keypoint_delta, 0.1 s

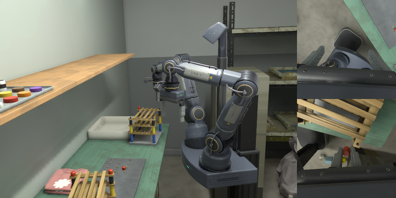R 49 510 2044, 0 100 0, -21 0 98, 19. L 89 383 1212, 0 100 0, -62 0 79, 110. Base. Camera 793, -1 24 97, 100 4 0

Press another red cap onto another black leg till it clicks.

R509509537497500519504500482 L499500500500501500500500500
